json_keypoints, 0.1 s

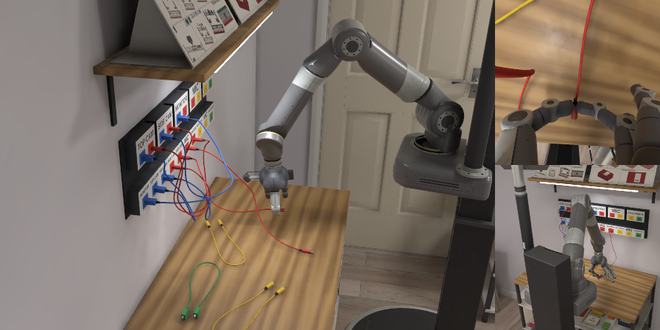R 533 152 851, -7 -11 -99, 32 -94 8, 3, tips 0 -18 157, 30 101 173, 0 8 160, -30 100 175. Base. Camera -7 1846 1852, 32 -85 -42, -93 -36 1
{"arm": {"points": [541.8, 164.5, 969.5, 529.8, 162.5, 849.6, 537.1, 141.2, 851.4], "thumb": [0.0, -17.8, 157.3], "index": [30.3, 100.9, 173.5], "middle": [0.0, 8.1, 160.2], "ring": [-30.3, 99.8, 174.5]}, "base": [0.0, 0.0, 0.000]}

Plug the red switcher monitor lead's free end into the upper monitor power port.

{"arm": {"points": [531.2, 149.7, 999.0, 532.0, 145.6, 878.7, 540.2, 127.5, 881.0], "thumb": [0.0, 0.2, 146.3], "index": [30.3, 96.2, 175.7], "middle": [0.0, -22.0, 136.1], "ring": [-30.3, 97.9, 175.0]}}
